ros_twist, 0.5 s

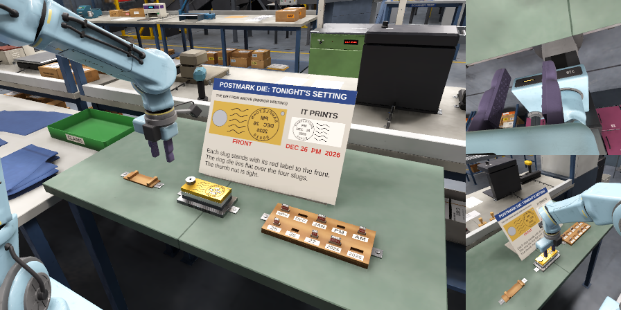R 451 -16 182, 0 0 -100, -8 -100 0, 38. Base. Camera -10 -473 542, 74 45 -51, 49 -87 -6

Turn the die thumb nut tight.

twist: {linear: {x: -0.063, y: 0.005, z: -0.013}, angular: {x: 0.00, y: 0.00, z: 0.00}}
gripper: {position: 0.038}
cmd_vel: {linear: {x: 0.000, y: 0.000}, angular: {z: 0.000}}
